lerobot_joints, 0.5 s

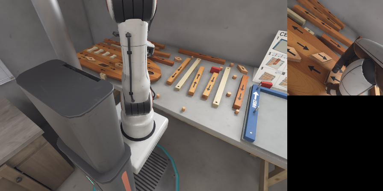R joints -41 -13 135 -53 42 61, 442 234 920, 0 0 -100, 100 -1 0, 17, tips 22 38 176, 22 90 178, 9 64 89, -15 61 79, -31 59 72. Torso joints 421. Base. Camera -258 -247 1409, 60 40 -69, 55 -84 -1
{"j1.pos": -40.8, "j2.pos": -13.2, "j3.pos": 135.0, "j4.pos": -53.4, "j5.pos": 42.2, "j6.pos": 60.6, "grip.pos": 13, "thumb_x.pos": 21.9, "thumb_y.pos": 38.1, "thumb_z.pos": 176.4, "index_x.pos": 21.5, "index_y.pos": 89.8, "index_z.pos": 178.2, "middle_x.pos": 8.9, "middle_y.pos": 63.9, "middle_z.pos": 88.8, "ring_x.pos": -14.7, "ring_y.pos": 60.7, "ring_z.pos": 79.5, "little_x.pos": -31.1, "little_y.pos": 59.2, "little_z.pos": 72.4, "t1.pos": 420.7, "forward.pos": 0.0, "left.pos": 0.0, "turn_left.pos": 0.0}

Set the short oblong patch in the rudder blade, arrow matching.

{"j1.pos": -40.7, "j2.pos": -13.1, "j3.pos": 135.2, "j4.pos": -53.6, "j5.pos": 41.8, "j6.pos": 61.0, "grip.pos": 2, "thumb_x.pos": 21.7, "thumb_y.pos": 41.0, "thumb_z.pos": 175.4, "index_x.pos": 22.5, "index_y.pos": 85.8, "index_z.pos": 177.2, "middle_x.pos": 9.2, "middle_y.pos": 63.3, "middle_z.pos": 89.5, "ring_x.pos": -15.0, "ring_y.pos": 60.9, "ring_z.pos": 79.5, "little_x.pos": -30.2, "little_y.pos": 58.9, "little_z.pos": 73.1, "t1.pos": 420.6, "forward.pos": 0.0, "left.pos": -0.2, "turn_left.pos": 0.0}
